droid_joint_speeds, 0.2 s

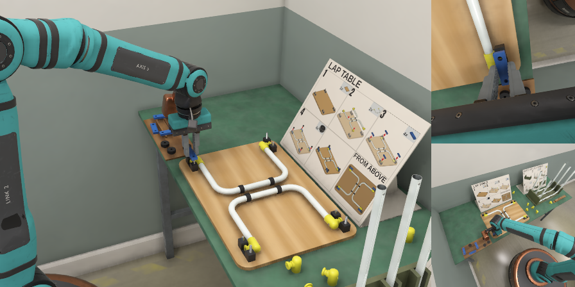R joints -21 2 119 0 59 -65, 588 198 765, 0 0 -100, -100 8 0, 17. Camera 138 -903 1546, 36 76 -54, 90 -44 -1

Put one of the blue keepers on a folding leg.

[0.00, 0.03, 0.03, 0.00, -0.06, 0.00, 1.00]
